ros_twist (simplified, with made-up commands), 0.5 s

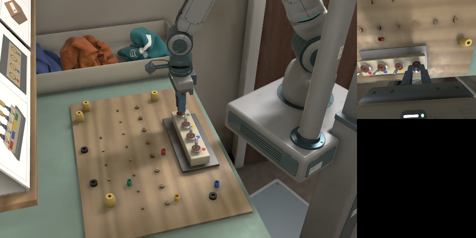R 274 306 92, -1 -1 -100, 93 -36 -1, 19. Base. Camera -543 916 867, 63 -46 -63, -59 -81 0

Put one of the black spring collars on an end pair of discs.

twist: {linear: {x: 0.000, y: 0.000, z: -0.024}, angular: {x: 0.00, y: 0.00, z: 0.00}}
gripper: {position: 0.013}
cmd_vel: {linear: {x: 0.000, y: 0.000}, angular: {z: 0.000}}
